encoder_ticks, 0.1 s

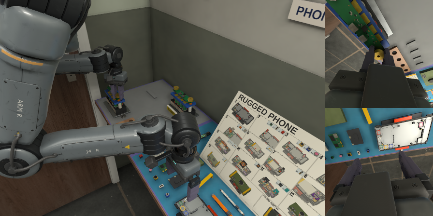R joints -29 -9 17 125 7 -94 -27, 240 -330 926, 0 0 -100, 0 -100 0, 94. L joints -25 8 -15 119 40 -96 22, 263 228 909, -4 -4 -100, 71 -71 0, 24. Torso joints 606. Base. Camera 0 -640 1497, 40 69 -60, 86 -51 -2
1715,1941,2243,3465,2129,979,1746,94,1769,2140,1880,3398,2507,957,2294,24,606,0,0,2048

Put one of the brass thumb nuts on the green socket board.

1715,1941,2244,3464,2129,980,1745,94,1769,2138,1884,3397,2489,950,2262,14,606,0,0,2048
